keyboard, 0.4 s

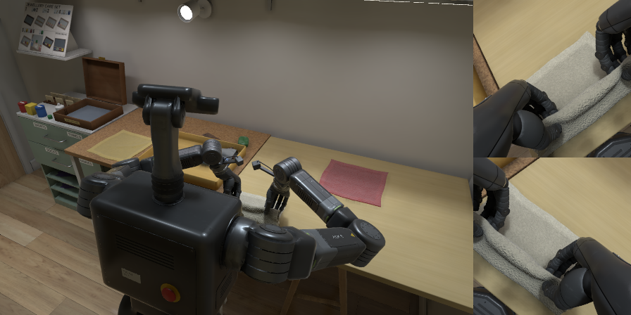R 104 802 894, -32 90 -29, 22 37 90, 6, tips 16 38 123, 21 58 125, 5 59 125, -12 55 122, -28 56 110. L -22 802 952, -1 90 -43, -54 -37 -76, 8, tips 15 -39 124, 21 -60 125, 4 -64 124, -12 -64 121, -28 -59 109. Base. Camera 1602, 0 54 84, 100 1 0

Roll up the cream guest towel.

R> d4 f6 w7 x5 L> d4 f6 w7 x8
